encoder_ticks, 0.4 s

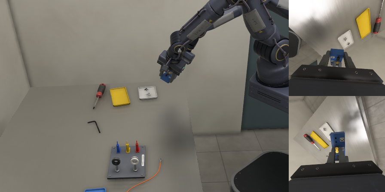R joints -52 84 20 44 -38 40 -42, 412 434 133, 23 50 -83, -83 -34 -43, 10. L joints 78 18 34 111 1 25 -124, 387 480 131, 46 -8 -89, 84 36 40, 44. Torso joints 536. Camera -668 1364 847, 70 -50 -51, -61 -79 -6
1458,3005,2273,2554,1618,2503,1571,10,2932,2254,2433,3306,2063,2331,640,44,536

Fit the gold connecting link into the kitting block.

1457,3005,2269,2557,1615,2497,1574,23,2939,2254,2439,3305,2069,2336,632,34,536
